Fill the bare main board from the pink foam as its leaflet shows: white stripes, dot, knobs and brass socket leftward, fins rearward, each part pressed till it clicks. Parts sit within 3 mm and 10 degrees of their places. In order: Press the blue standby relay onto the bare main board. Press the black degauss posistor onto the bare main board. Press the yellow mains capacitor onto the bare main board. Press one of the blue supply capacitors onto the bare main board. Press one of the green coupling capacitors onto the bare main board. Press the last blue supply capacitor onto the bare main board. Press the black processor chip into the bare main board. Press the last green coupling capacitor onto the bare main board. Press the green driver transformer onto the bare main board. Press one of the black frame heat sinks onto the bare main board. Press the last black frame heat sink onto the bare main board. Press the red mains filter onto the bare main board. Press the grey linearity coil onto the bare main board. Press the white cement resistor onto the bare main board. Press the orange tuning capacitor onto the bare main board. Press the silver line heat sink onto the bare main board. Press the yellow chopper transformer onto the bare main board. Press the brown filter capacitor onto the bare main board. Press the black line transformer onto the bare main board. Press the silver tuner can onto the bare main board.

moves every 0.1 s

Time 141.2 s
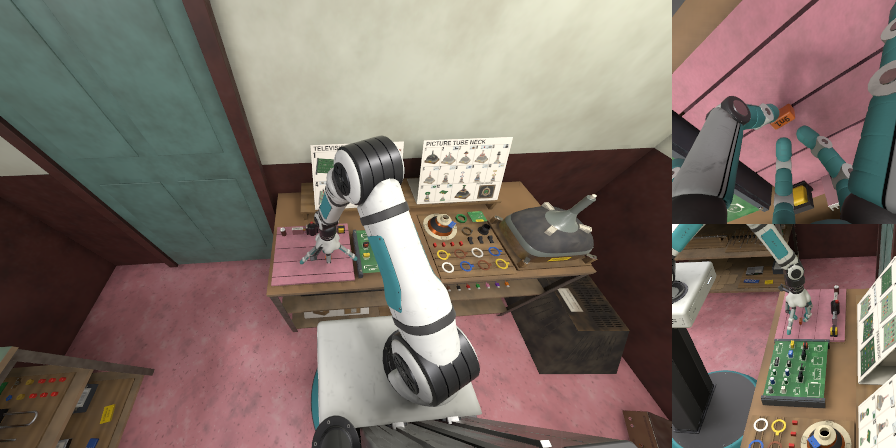C553 R487713372500600500493500600028t500478647i613463629m513518646r487518647l388463629e510562326

hold
hold
R502499499
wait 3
R500503498t500504500m498498500r503497500
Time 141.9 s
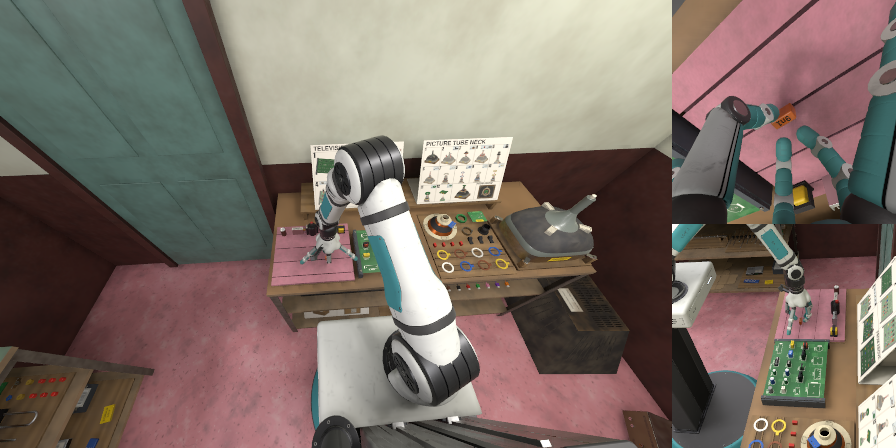C553 R488713372500600500493500600028t500478647i613463629m513518646r487518647l388463629e510561326

R500508497500499500500t500505500m497496500r503496500
R500509498t500505500r503496500
R501507499t500505500m497496500r503495500
R501503499t500505500m497496500r503495500
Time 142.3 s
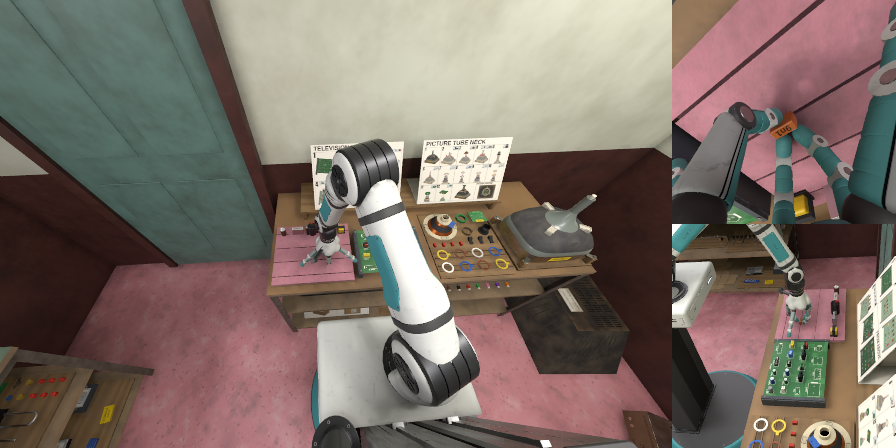C553 R488717371500600500492500600016t500485647i613463629m510514647r490513647l388463629e509564328

R501501499t500505500m497496500r504495500
Rt500506500m497496500r504495499
Rt500505497m498497498r503496497
Rt500514491i496501504m493490493r508489492l502501502
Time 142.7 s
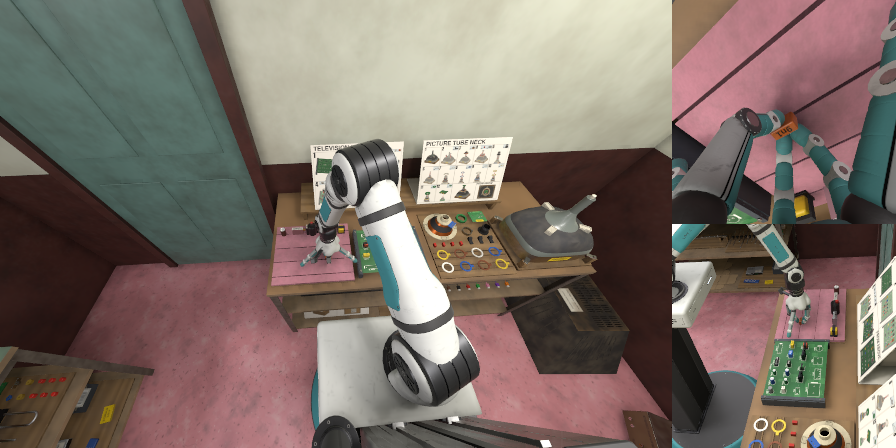C553 R487717371500600500492500600011t500487647i613463629m508512647r492511648l388463629e509564328

Rt500522483i494502505m489483486r512482485l504501504
Rt500524482i494502505m488482485r513480484l506502505
Rt500524483i494502505m488482486l506502505
Ri494502505l506502505
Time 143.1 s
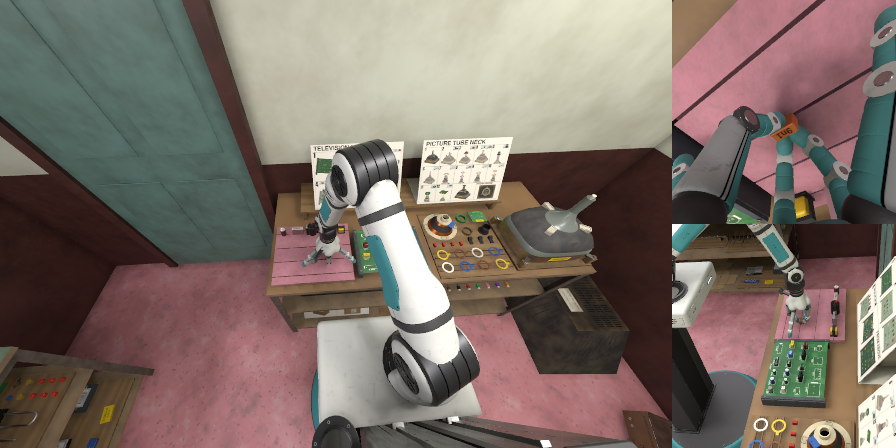C553 R488717371500600500492500600008t500489646i606466635m507511646r494510646l393465634e509564328

R501496499i494502505l506502505
R502491500i494502504m489482487l506502504
R504482500i495502504l506502504
R508474501i496501503r511480485l506502504
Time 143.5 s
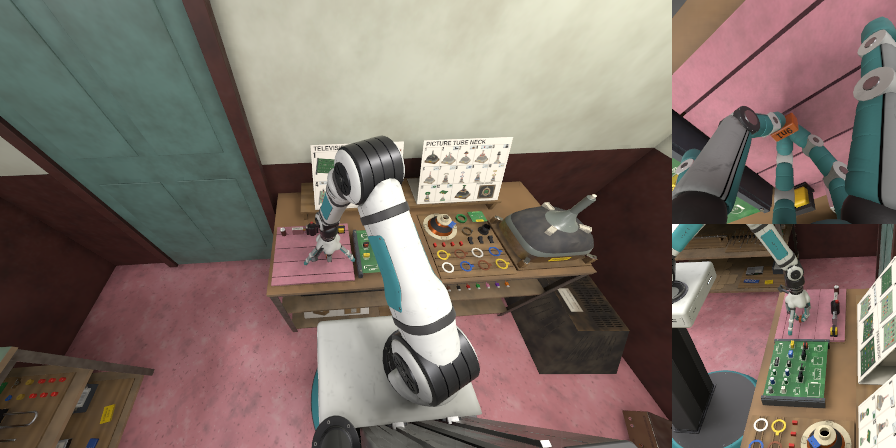C553 R489712371500600500492500600008t500489646i600468640m507511646r494510646l400468639e510562326

R520469502i496501502l507502504
R533469504i500500499l507502504
R545475507i501500499l507502504
R551483508i497501501l505502503
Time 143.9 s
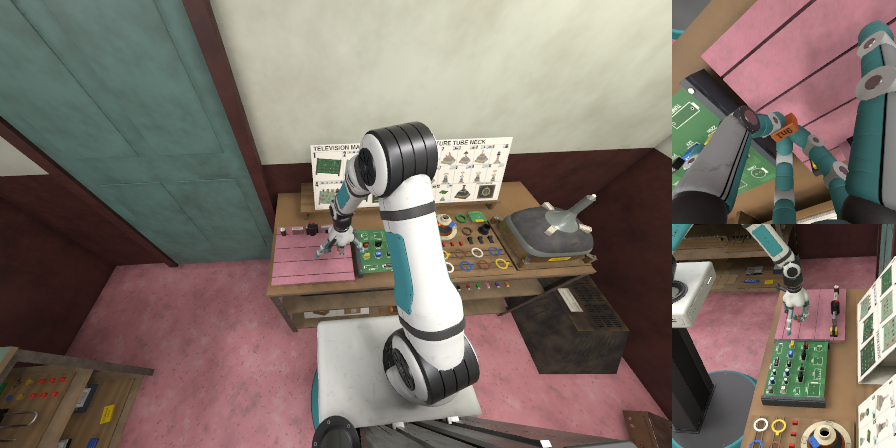C553 R503701374499600500492500600008t500489646i598468641m507511646r493510646l408470644e519553322

R554491508i494502503
R554496508
R554498508i495502503m490482486
R554499508
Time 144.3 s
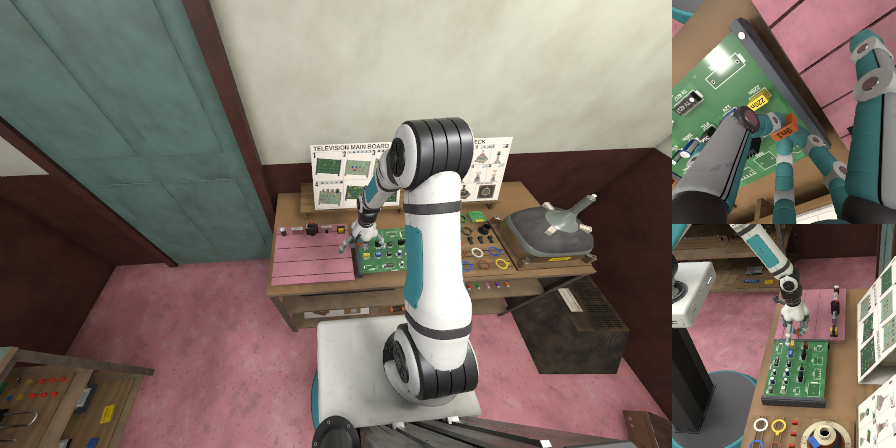C553 R526699377499600500492500600008t500489646i591470644m507511646r493510646l410471645e531551322

R555499508
R555500508500501499500
R554499508m490482487r510479485
R554499508
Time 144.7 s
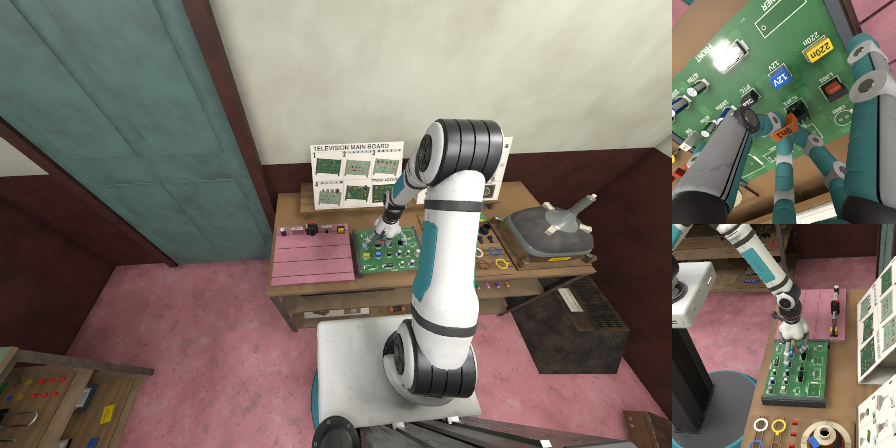C553 R549699381499600500493500600008t500489646i590471645m507510646r493510646l410471645e543552324

R554499507
R554500508
R553499508
R551500507
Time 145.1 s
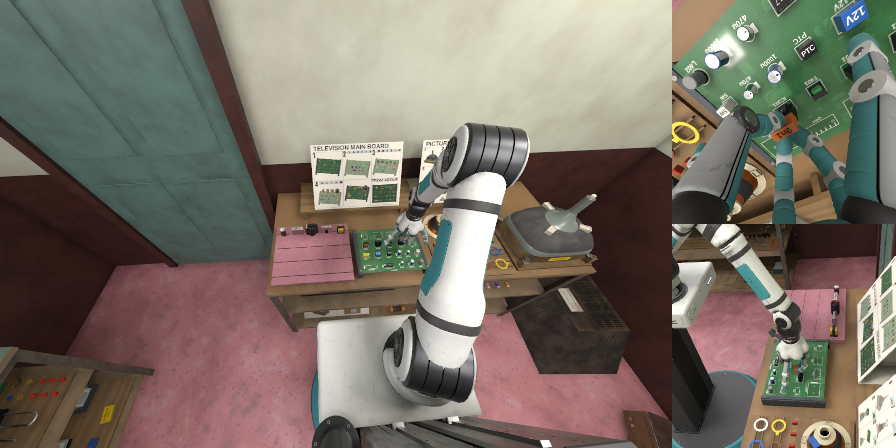C553 R571699385499600500493500600008t500489646i590471645m507510646r493510646l410471645e555555325

R542501506
R531503504
R517509502
R507515501
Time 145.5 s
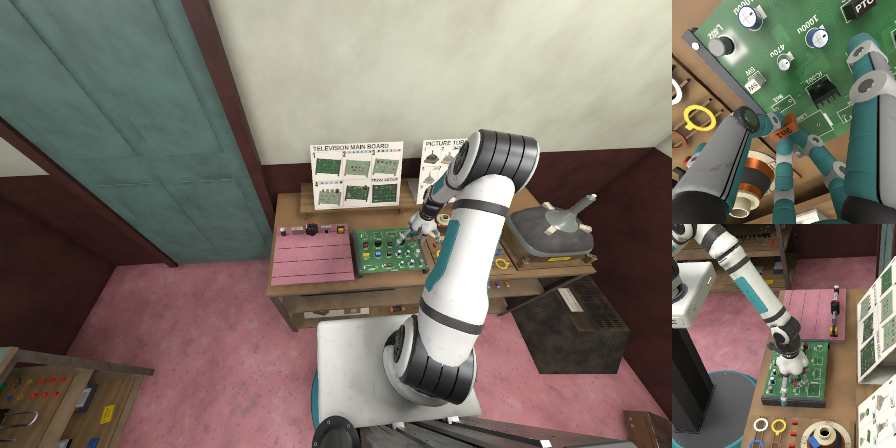C553 R583702386500600500493500600008t500489646i590471645m507510646r493510646l410471645e562559327

R501518500
R500517499m491481487r509479485
R500512499
R500507499
